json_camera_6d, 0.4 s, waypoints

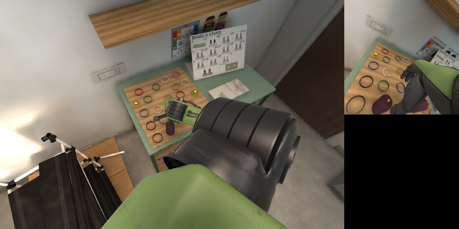R -13 1 783, 0 51 86, -17 -85 50, 73, tips 15 3 125, 21 91 126, 4 91 125, -12 92 122. Base. Head -51 59. Camera 876, 0 -51 -86
{"arm": {"position": [-0.013, 0.001, 0.783], "rotation": [-0.985, 0.148, -0.091, -0.174, -0.846, 0.505], "gripper": 0.073, "thumb": [0.015, 0.003, 0.125], "index": [0.021, 0.091, 0.126], "middle": [0.004, 0.091, 0.125], "ring": [-0.012, 0.092, 0.122]}, "base": [0.000, 0.000, 0.000], "head": [-0.897, 1.033]}

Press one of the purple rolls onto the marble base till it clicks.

{"arm": {"position": [-0.014, 0.024, 0.822], "rotation": [-0.985, 0.148, -0.089, -0.173, -0.847, 0.502], "gripper": 0.074, "thumb": [0.015, 0.002, 0.125], "index": [0.021, 0.090, 0.126], "middle": [0.004, 0.091, 0.125], "ring": [-0.013, 0.092, 0.122]}, "base": [0.000, 0.000, 0.000], "head": [-0.897, 1.033]}
